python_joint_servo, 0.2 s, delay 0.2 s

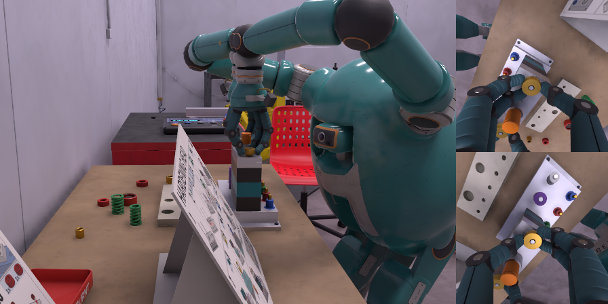R joints 119 55 -65 122 110 -96 -103, 364 -67 185, 0 0 -100, -95 -32 0, 18, tips 0 -19 144, 12 15 145, -12 17 146. L joints 137 53 -89 112 -63 81 92, 401 36 183, -1 0 -100, 99 13 -1, 18, tips 0 19 144, 12 -18 145, -12 -14 145. Torso joints 409. Base. Camera 876 960 414, -41 -89 -22, -91 41 1
right.servo_j([2.077, 0.964, -1.126, 2.126, 1.917, -1.678, -1.802])
right.gripper.move(0.018)
right.move_thumb(0.000, -0.019, 0.144)
right.move_index(0.012, 0.015, 0.145)
right.move_middle(-0.012, 0.017, 0.146)
left.servo_j([2.394, 0.924, -1.554, 1.950, -1.106, 1.407, 1.604])
left.gripper.move(0.018)
left.move_thumb(0.000, 0.019, 0.144)
left.move_index(0.012, -0.018, 0.145)
left.move_middle(-0.012, -0.014, 0.145)
torso.move(0.409)
base.move(0.000, 0.000, 0.000)

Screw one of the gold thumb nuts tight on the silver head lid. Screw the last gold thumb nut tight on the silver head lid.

right.servo_j([2.162, 0.997, -1.226, 2.127, 1.953, -1.603, -0.969])
right.gripper.move(0.003)
right.move_thumb(0.000, -0.001, 0.137)
right.move_index(0.012, 0.003, 0.140)
right.move_middle(-0.012, 0.004, 0.141)
left.servo_j([2.308, 0.918, -1.438, 1.951, -1.159, 1.492, 0.769])
left.gripper.move(0.003)
left.move_thumb(0.000, 0.001, 0.137)
left.move_index(0.012, -0.004, 0.140)
left.move_middle(-0.012, -0.002, 0.141)
torso.move(0.408)
